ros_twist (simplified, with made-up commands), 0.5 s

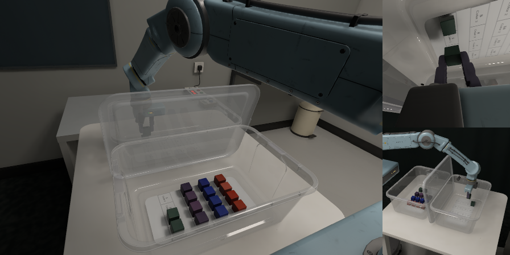R 718 199 82, 0 0 -100, -1 -100 0, 25. Base. Camera 100 298 441, 79 -37 -49, -39 -92 6

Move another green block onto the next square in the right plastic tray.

twist: {linear: {x: 0.000, y: -0.001, z: -0.017}, angular: {x: 0.00, y: 0.00, z: 0.00}}
gripper: {position: 0.000}
cmd_vel: {linear: {x: 0.000, y: 0.000}, angular: {z: 0.000}}
